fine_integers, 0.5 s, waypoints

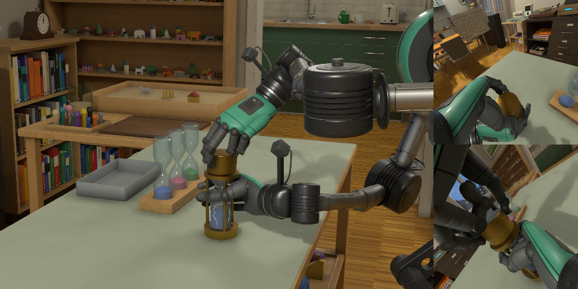R 535 -131 82, 97 -10 -22, -10 -99 1, 20, tips 15 32 122, 21 84 127, 5 49 125, -12 67 121, -27 71 109. L 499 -128 159, 27 -26 -93, -71 -70 -1, 51, tips 15 -13 125, 24 -79 126, 6 -80 125, -10 -42 56, -22 -41 51. Base. Camera 522 1044 477, -1 -97 -24, -100 1 1
53489,-13132,8182,23926,-1147,19184,1995,1525,3155,12165,2053,8397,12681,536,4902,12519,-1248,6658,12125,-2666,7077,10870,49851,-12842,15920,27270,-11429,5382,5137,1532,-1301,12459,2374,-7901,12588,564,-7976,12531,-1015,-4201,5583,-2176,-4149,5101,0,0,0

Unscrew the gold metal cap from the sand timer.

53354,-11903,8034,25696,3679,20566,543,1667,3730,12074,2048,8365,12682,518,3863,11996,-1261,6698,12130,-2644,6980,10873,49876,-12786,15842,23640,-16621,4553,6869,1572,-460,12406,2378,-8888,12537,560,-8869,12524,-1005,-4020,6005,-2176,-4098,5349,21,5,2
